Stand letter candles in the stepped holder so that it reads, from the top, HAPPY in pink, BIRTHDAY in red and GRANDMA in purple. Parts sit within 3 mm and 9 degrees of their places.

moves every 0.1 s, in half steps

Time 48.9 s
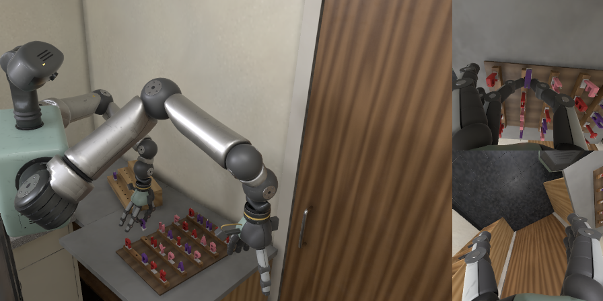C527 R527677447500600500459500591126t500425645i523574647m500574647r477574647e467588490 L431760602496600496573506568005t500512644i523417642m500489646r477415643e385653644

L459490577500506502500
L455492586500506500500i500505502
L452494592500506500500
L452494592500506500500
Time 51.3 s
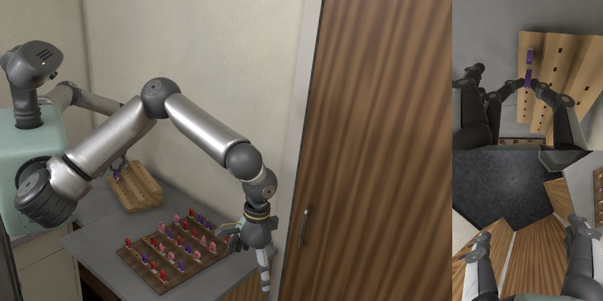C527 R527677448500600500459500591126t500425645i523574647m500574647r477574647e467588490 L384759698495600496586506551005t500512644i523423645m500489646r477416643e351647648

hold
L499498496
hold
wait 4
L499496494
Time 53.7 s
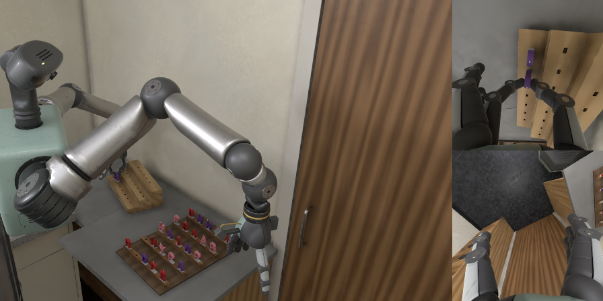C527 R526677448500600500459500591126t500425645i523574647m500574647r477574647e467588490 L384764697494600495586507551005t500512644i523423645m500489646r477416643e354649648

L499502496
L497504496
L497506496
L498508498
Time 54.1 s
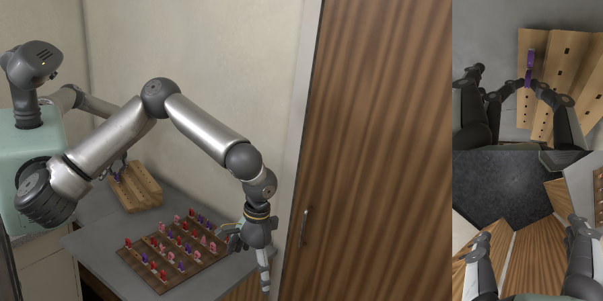C527 R527677448500600500459500591126t500425645i523574647m500574647r477574647e467588490 L384765697494600495585507551005t500512644i523423645m500489646r477416643e355650648

L500508498
L499506496
L499504496
L499502496
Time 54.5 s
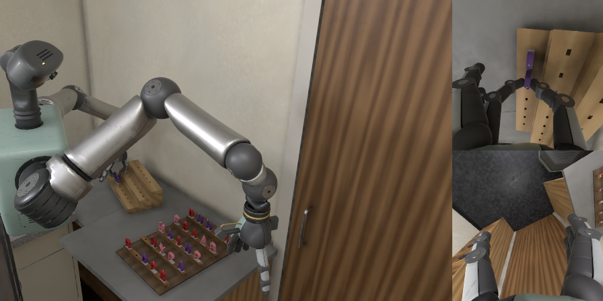C527 R527677448500600500459500591126t500425645i523574647m500574647r477574647e467588490 L384767697494600495586507551005t500512644i523423645m500489646r477416643e356651648

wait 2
Lt500494498m500511496r500497498
Lt500498499m500504499r500499499
Lt500501500m500499500r500499500
hold
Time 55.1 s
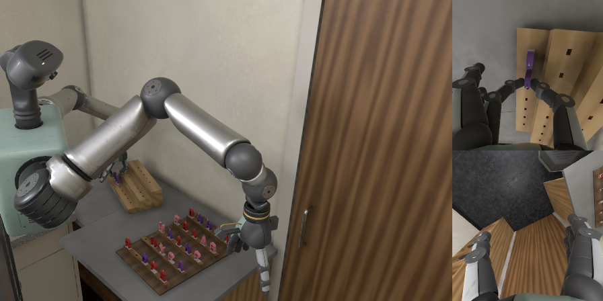C527 R526677448500600500459500591126t500425645i523574647m500574647r477574647e467588490 L384767697494600495586507551007t500513645i523423645m500489647r477418644e356651648

Lt500501500r500498499
Lt500501500m500499500
Lt500503500i500495498m500497500r500496498
Lt500505500m500496500
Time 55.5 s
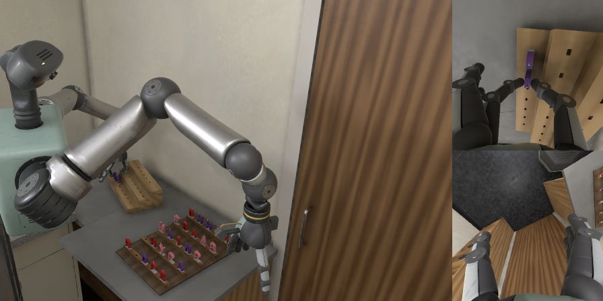C527 R527677448500600500459500591126t500425645i523574647m500574647r477574647e467588490 L384767697494600495586507551011t500515645i523420644m500486646r477414642e356651648

Lt500504500i500494497r500496497
Li500487493r500494496
L499494496i500485491r500488492
L499482496i500487491r500489492
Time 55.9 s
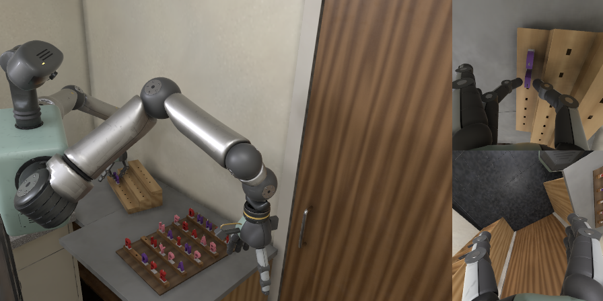C527 R527677448500600500459500591126t500425645i523574647m500574647r477574647e467588490 L384767697494600495586507551017t500518645i523406636m500484646r477408638e356651648

L503470491i500493495r500493495
L515464477i500496497r500491493
L526464460500498500500
L540470441500496500500i500496497r500493494
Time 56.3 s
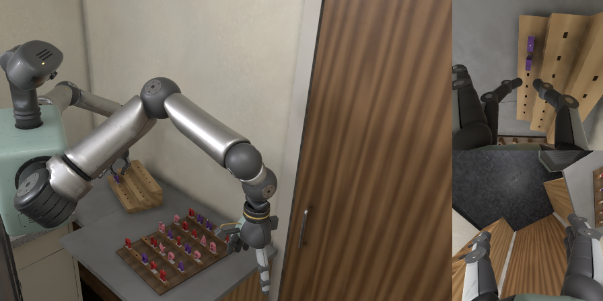C527 R526677448500600500459500591126t500425645i523574647m500574647r477574647e467588490 L389760691495600495585507552017t500518645i523402633m500484646r477401632e351647648

L550478430500496500500i500495496
L557484420500496500500
L562488416500494500500
L562494416500494500500
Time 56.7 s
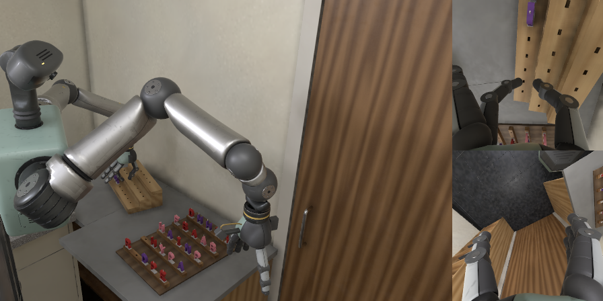C527 R527677448500600500459500591126t500425645i523574647m500574647r477574647e467588490 L402757674495600496583507556017t500518645i523398630m500484646r477397629e349646648

L562498416500496500500e533498503
L562498416500494500500e539498502
L562498416500494500500e543504502
L562500414500496500500e551508500
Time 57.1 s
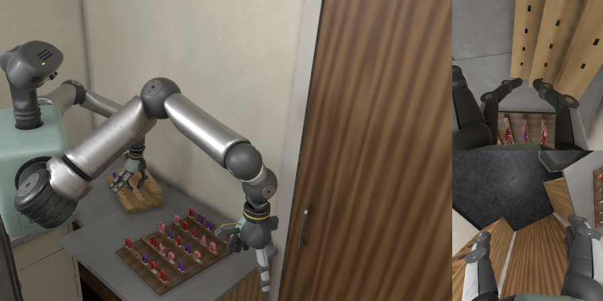C527 R527677448500600500459500591126t500425645i523574647m500574647r477574647e467588490 L416757655495600496580507559017t500518645i523397629m500484646r477397629e356646649

L564498413500496500500e559506499
L562498416500494500500
L560500416500494498500
L562500416502494498500
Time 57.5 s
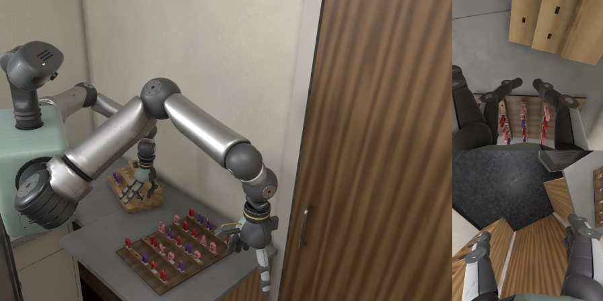C527 R527677448500600500459500591126t500425645i523574647m500574647r477574647e467588490 L430757637495600496578506563017t500518645i523397629m500484646r477397629e368647648

L562500414502494500500
L562500414500496500500
L562500414500496500500e580510478
L562500416500494500500e579508474
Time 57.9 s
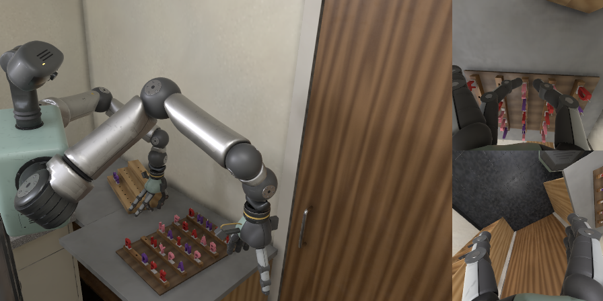C527 R527677448500600500459500591126t500425645i523574647m500574647r477574647e467588490 L444758618495600496575506565017t500518645i523397629m500484646r477397629e385650644

L559502420500494498500e576510470
L555504423500496498500e572516467
L546504432500496500500
L540504443500496500500
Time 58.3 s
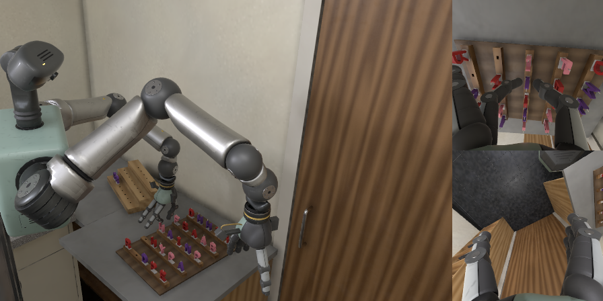C527 R527677447500600500459500591126t500425645i523574647m500574647r477574647e467588490 L455759602495600496573506568017t500518645i523397629m500484646r477397629e400653637

L533506454
L523510466500498500500
L513512480
L504508489
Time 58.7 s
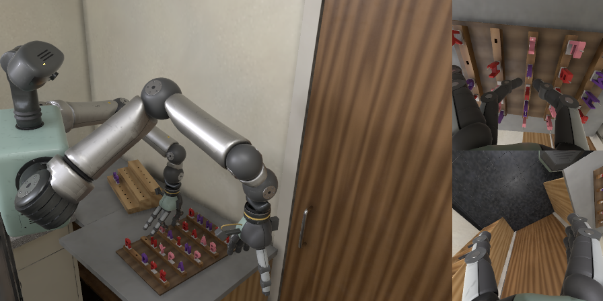C527 R527677447500600500459500591126t500425645i523574647m500574647r477574647e467588490 L460761596495600496572507569017t500518645i523397629m500484646r477397629e407656632

hold
L496498501500500498500
hold
hold
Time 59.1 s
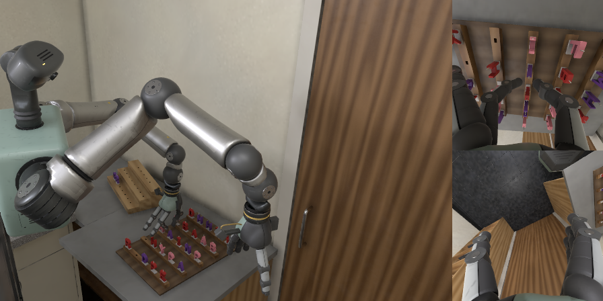C527 R527677447500600500459500591126t500425645i523574647m500574647r477574647e467588490 L460761596496600496572506569017t500518645i523397629m500484646r477397629e407656632

hold
hold
hold
L498498502
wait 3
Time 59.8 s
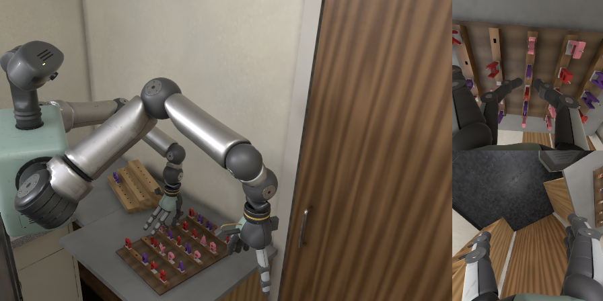C527 R527677447500600500459500591126t500425645i523574647m500574647r477574647e467588490 L460761596496600496572506569017t500518645i523397629m500484646r477397629e407656633

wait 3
L498506498
L498514498
L498520498
L498520498
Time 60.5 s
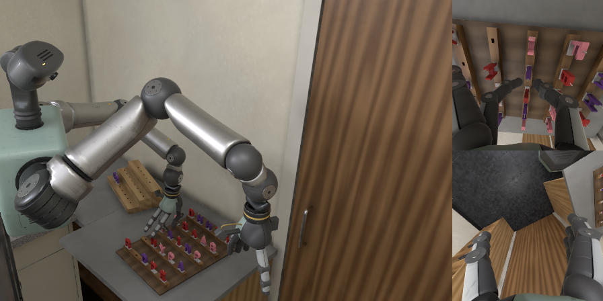C527 R527677447500600500459500591126t500425645i523574647m500574647r477574647e467588490 L460764596496600496572506569017t500518645i523397629m500484646r477397629e407658632

L498520500
L498516500
L498512498
L498508498
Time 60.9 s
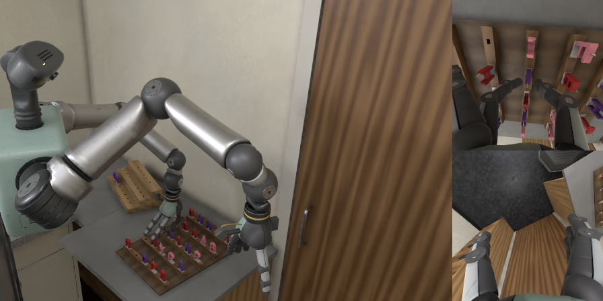C527 R527677447500600500459500591126t500425645i523574647m500574647r477574647e467588490 L460768596496600496572506569017t500518645i523397629m500484646r477397629e408660631

hold
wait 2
Lt500497500m500503500
Lt500495500m500505500
hold
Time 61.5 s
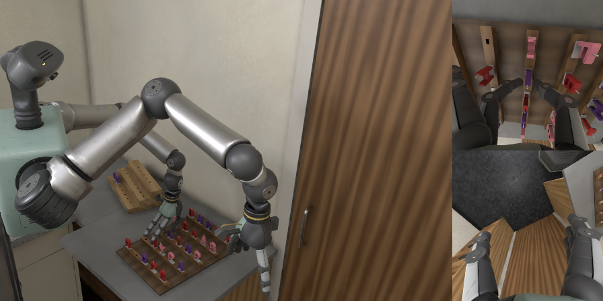C527 R527677447500600500459500591126t500425645i523574647m500574647r477574647e467588490 L460769596496600496572506569013t500516645i523397629m500485647r477397629e408660631

Lt500495500m500505500
Lt500495500m500505500
Lt500499500m500501500
Lt500497498i500501501m500506497r500501501
Lt500494497i500504504m500512495r500504503
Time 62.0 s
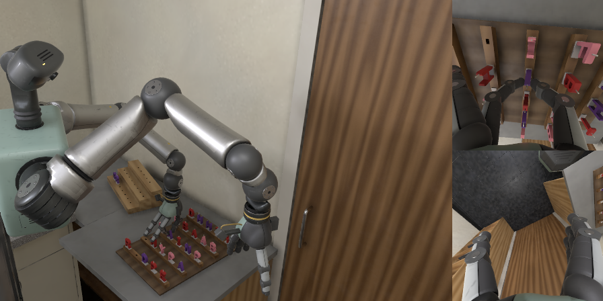C527 R527677447500600500459500591126t500425645i523574647m500574647r477574647e467588490 L460769596496600496572506569007t500513645i523397629m500488647r477397629e408660631

Lt500491496i500506505m500515493r500507506
Li500507505r500507505
L498492498t500491496i500506505r500506505
L498480498i500506505r500506505
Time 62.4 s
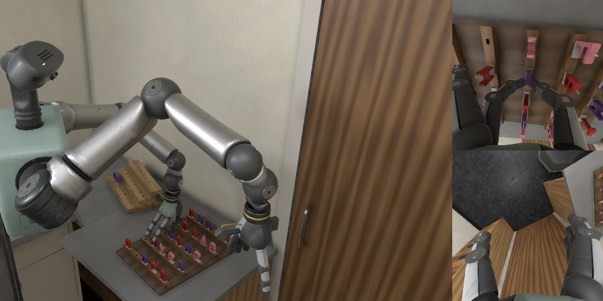C527 R527677447500600500459500591126t500425645i523574647m500574647r477574647e467588490 L460768596496600496572506569005t500513645i523405635m500490646r477405635e408660631

L498464500i500507504r500507504
L498450502i500506504r500506504
L491440509i500504503r500505503
L481434521500502500500i500507504r500507504e481458521
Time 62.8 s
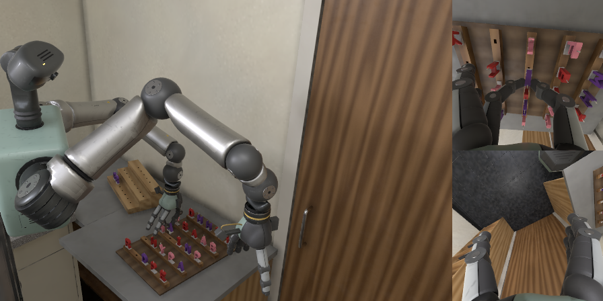C527 R527677447500600500459500591126t500425645i523574647m500574647r477574647e467588490 L460758597496600496572506569005t500512644i523411640m500490646r477412640e405655634

L468440539500504500500i500505503r500506503
L452458558500504502500i500502501
L440478572500504502500i500502501r500504502
L436492581500506500500r500504502
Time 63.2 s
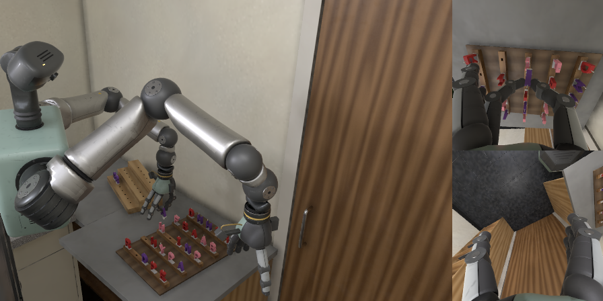C527 R527677447500600500459500591126t500425645i523574647m500574647r477574647e466588490 L451749609496600496574506567005t500512644i523415642m500490646r477418643e393648641

L430500586500506500500
L430504586500506500500
L432504583500506500500
L432504583500506502500e429490513
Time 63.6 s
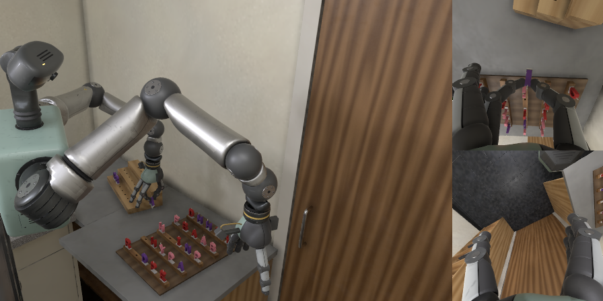C527 R527677448500600500459500591126t500425645i523574647m500574647r477574647e467588490 L436750629496600496577506564005t500512644i523417643m500490646r477421645e374646647

L434504583500506502500e436488508
L432504585500506500500e436492506
L430504584500506500500e440494503
L430504584500506500500
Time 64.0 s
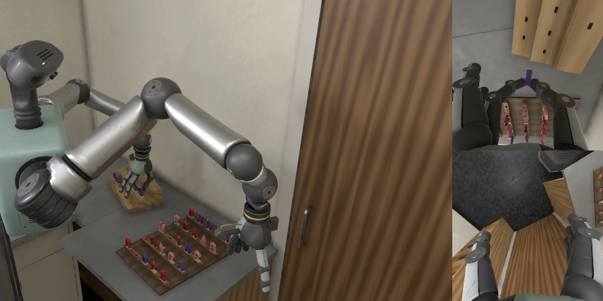C527 R527677448500600500459500591126t500425645i523574647m500574647r477574647e467588490 L421751648495600496580506560005t500512644i523417643m500490646r477421645e359645649

L434502583502506500500
L432504583502506502500
L432506581500506500500
L435508579500506500500
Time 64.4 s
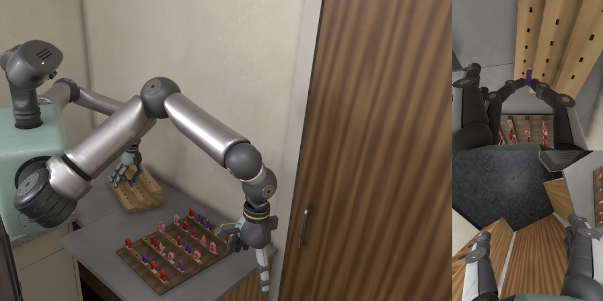C527 R526677448500600500459500591126t500425645i523574647m500574647r477574647e467588490 L406753667495600496583506556005t500512644i523417643m500490646r477421645e349644648

L437508578500506500500
L442510570
L449514561502504500500
L459516551502504500500
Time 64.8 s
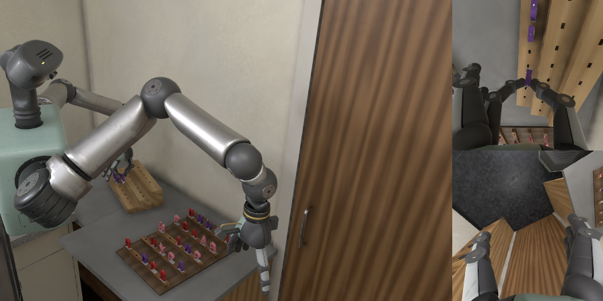C527 R526677448500600500459500591126t500425645i523574647m500574647r477574647e467588490 L394756683495600496585506553005t500512644i523417643m500490646r477421645e346645648

L469518535
L481520519
L489516510502502502500
hold
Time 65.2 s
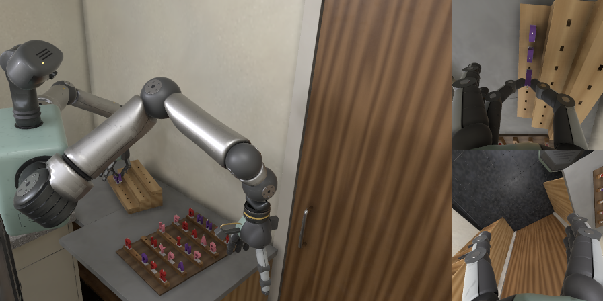C527 R527677448500600500459500591126t500425645i523574647m500574647r477574647e467588490 L389760689495600497586506551005t500512644i523417643m500490646r477421645e348647648

hold
hold
hold
hold
L499496494
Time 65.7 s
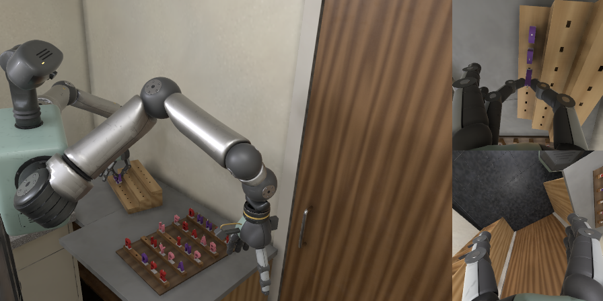C527 R526677448500600500459500591126t500425645i523574647m500574647r477574647e467588490 L389760689495600497586506551005t500512644i523417643m500490646r477421645e349647648

L501496494
hold
hold
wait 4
L497500496498500498500
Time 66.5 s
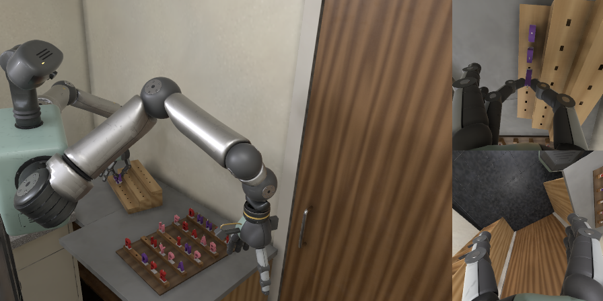C527 R526677448500600500459500591126t500425645i523574647m500574647r477574647e467588490 L389760689495600497586506551005t500512644i523417643m500490646r477421645e348647648

L497504496
L497506496
L497508496
L498508498
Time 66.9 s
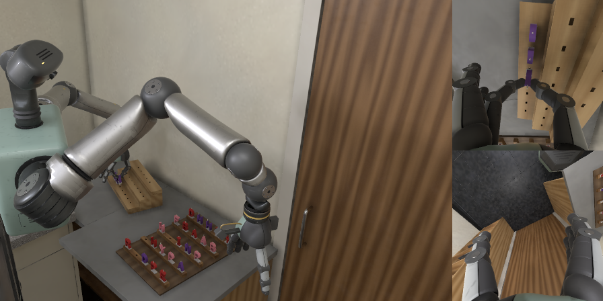C527 R526677448500600500459500591126t500425645i523574647m500574647r477574647e467588490 L389762689495600496586506551005t500512644i523417643m500490646r477421645e349648648

L500508498
L499506496
L497504496
L498502498
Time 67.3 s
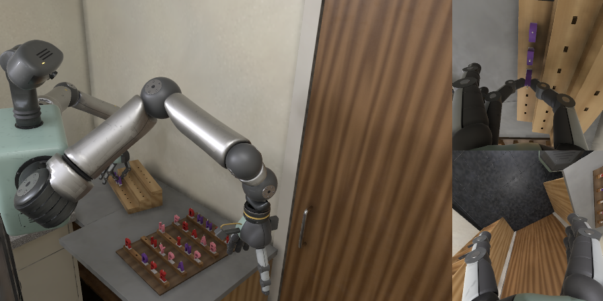C527 R527677448500600500459500591126t500425645i523574647m500574647r477574647e467588490 L389764689495600496586506551005t500512644i523417643m500490646r477421645e350648648

L500502498
L499504496
L499506496
L500506498
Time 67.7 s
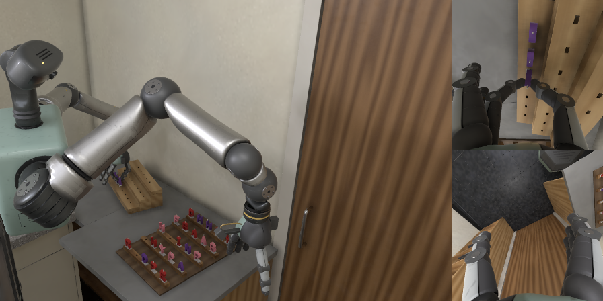C527 R526677448500600500459500591126t500425645i523574647m500574647r477574647e467588490 L389766689495600496586506551005t500512644i523417643m500490646r477421645e351649648

L500506498
L499506496
L497506496
L497504496
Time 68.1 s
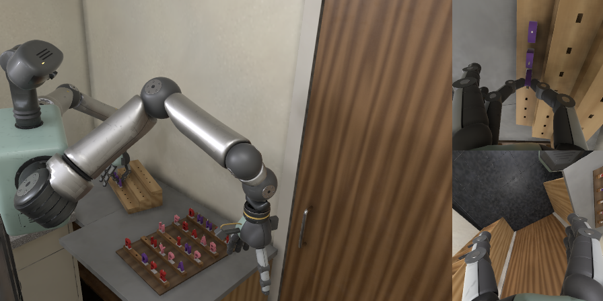C527 R527677448500600500459500591126t500425645i523574647m500574647r477574647e467588490 L389767689495600496586506551005t500512644i523417643m500490646r477421645e352650648

L498502498
L500500498
Le513498504
hold
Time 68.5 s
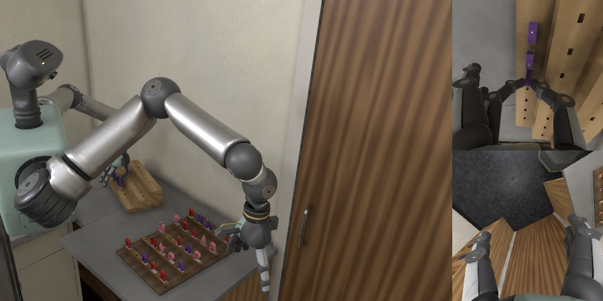C527 R526677448500600500459500591126t500425645i523574647m500574647r477574647e467588490 L389768689495600496586506551005t500512644i523417643m500490646r477421645e352650648

L499498496500500500500
L497498496
Lt500496498m500507497
Lt500500501m500501500
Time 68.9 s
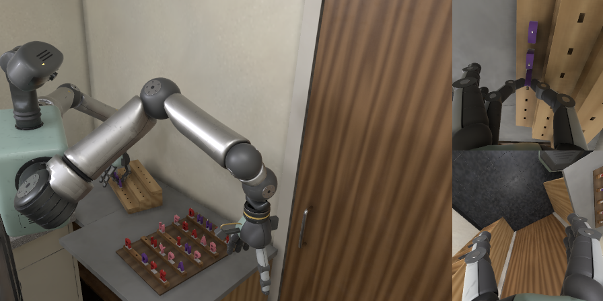C527 R527677448500600500459500591126t500425645i523574647m500574647r477574647e467589490 L389768689495600496586506551005t500513644i523417643m500490646r477421645e353650648

Lt500501500m500499500
hold
Lt500501499m500499499
Lm500499500
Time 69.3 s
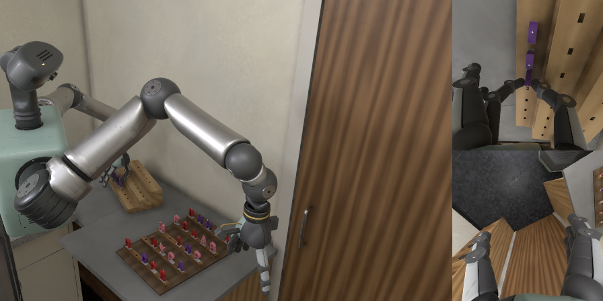C527 R527677448500600500459500591126t500425645i523574647m500574647r477574647e467589490 L389768689495600496586506551009t500514644i523417643m500488646r477421645e353650648

Lt500504500m500496500
Lt500504500
Lt500503500i500496498r500496498
Li500489493m500498500r500486492
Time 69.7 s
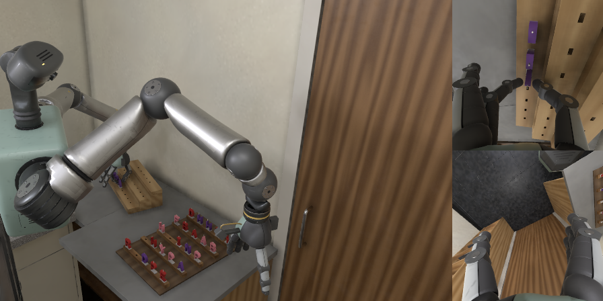C527 R526677448500600500459500591126t500425645i523574647m500574647r477574647e467589490 L389768689495600496586506551015t500518644i523415642m500484646r477419644e353650648

L499488496t500501500i500485490
L501474494i500487490r500487491
L510464484500498500500i500491493m500499500r500488491
L524462470i500494495r500490492
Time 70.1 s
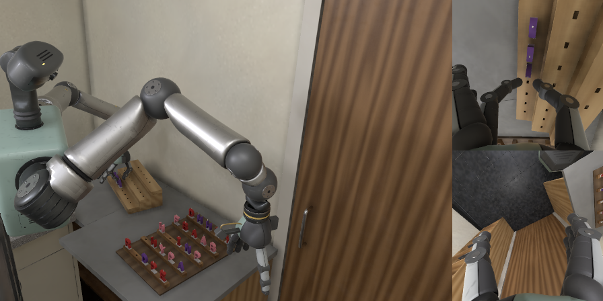C527 R526677448500600500459500591126t500425645i523574647m500574647r477574647e467589490 L391763687495600496585506552017t500518644i523401632m500483646r477403634e350648648

L537468450500498500500i500496496
L550474432500496500500i500497498
L563480422500496500500
L566486417500496500500r500499499
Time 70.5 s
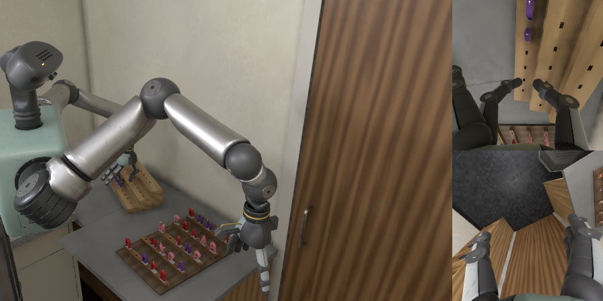C527 R526677448500600500459500591126t500425645i523574647m500574647r477574647e467589490 L403758672495600496584506554017t500518644i523397629m500483646r477398630e349646648

L566490415500494500500
L566494415500494500500e545500503
L566498415500496500500
L567498413500496500500
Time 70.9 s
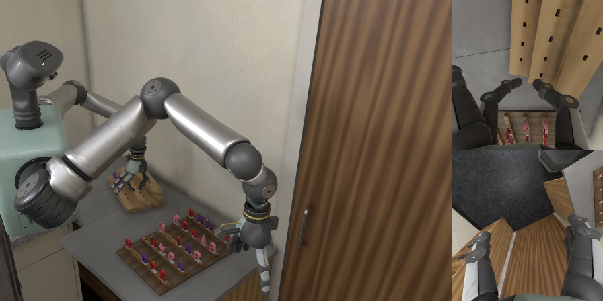C527 R527677448500600500459500591126t500425645i523574647m500574647r477574647e467588490 L418757653495600496582506557017t500518644i523397629m500483646r477398629e357646649

L566498413500496500500
L566498413500496500500
L567498413500494500500
L566498415500494500500e579506488
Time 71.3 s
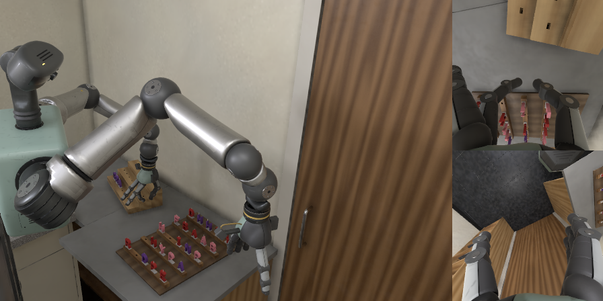C527 R527677448500600500459500591126t500425645i523574647m500574647r477574647e467588490 L433757634495600496579507561017t500518644i523397629m500483646r477398629e371649647

L566498417500496500500
L568496415500496498500
L564498415500496500500
L567498413502496500500
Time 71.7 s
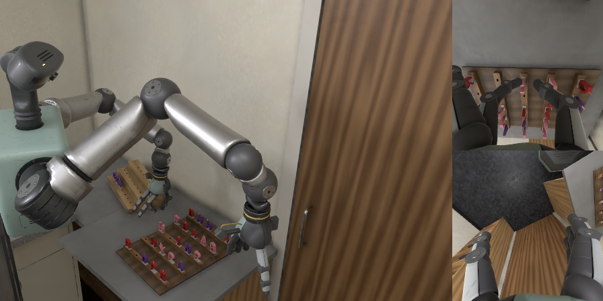C527 R527677448500600500459500591126t500425645i523574647m500574647r477574647e466589490 L448757616495600496577506563017t500518644i523397629m500483646r477398629e388651643

L566500415502494500500
L566500413500494498500
L566500415500496498500
L566500417500496500500e582508443
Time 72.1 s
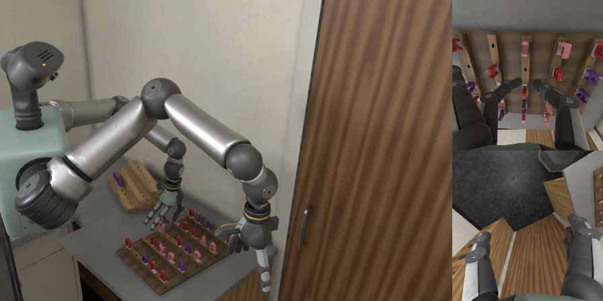C527 R527677447500600500459500591126t500425645i523574647m500574647r477574647e466589490 L463758597496600496575506566017t500518644i523397629m500483646r477398629e405654634

L562500420500496500500
L555502427500496500500
L547504434500496498500
L540504447500496498500
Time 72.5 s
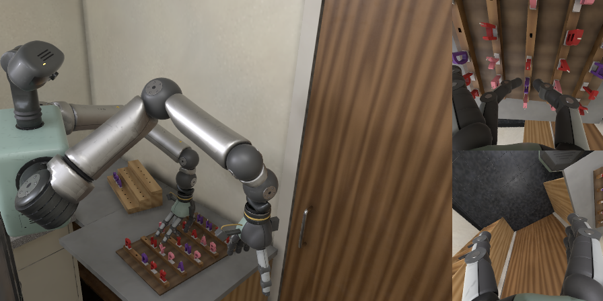C527 R527677447500600500459500591126t500425645i523574647m500574647r477574647e467588490 L475759582496600496572506569017t500518644i523397629m500483646r477398629e420657622

L530508461
L520512473
L508510485
hold
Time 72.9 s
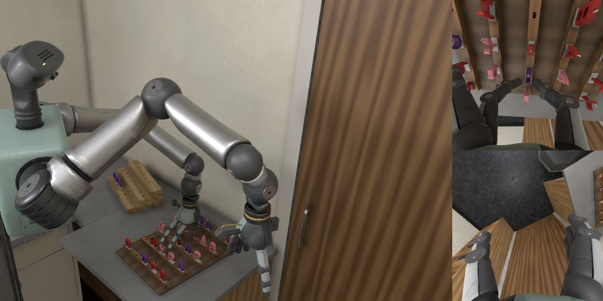C527 R527677447500600500459500591126t500425645i523574647m500574647r477574647e467588490 L479761577496600496572506569017t500518644i523397629m500483646r477398629e425659615

L498500500
hold
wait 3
L496498503
hold
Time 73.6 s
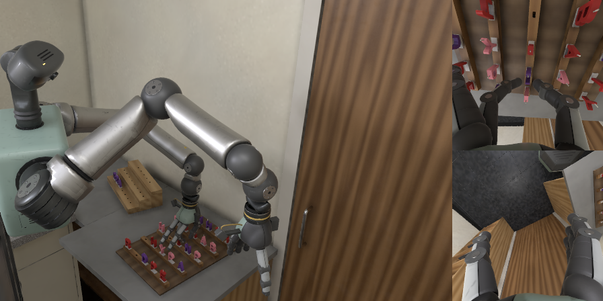C527 R527677447500600500459500591126t500425645i523574647m500574647r477574647e467588490 L479761577496600496572506569017t500518644i523397629m500483646r477398629e425659615

hold
L496498501
hold
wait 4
L496506501
